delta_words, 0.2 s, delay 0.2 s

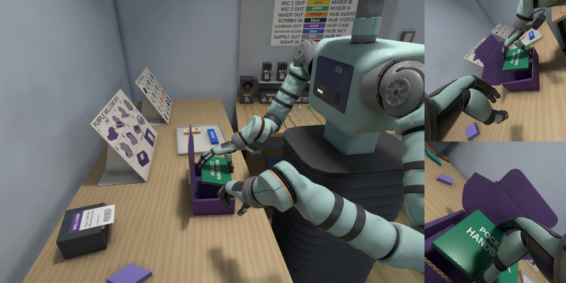R 2 480 674, -28 96 -1, -96 -28 -5, 81, tips 13 -21 98, 18 92 102, 4 92 105. L 48 435 443, -7 98 18, 73 18 -66, 27, tips 12 -19 105, 17 -59 105, 4 -59 105. Base. Camera 590, -1 48 88, 100 2 0

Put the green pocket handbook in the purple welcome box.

R left 7 down 10 tipleft 1t497510503i499489503m501485502 L right 0 open 1t500500500i500500500m500500501 B500500500
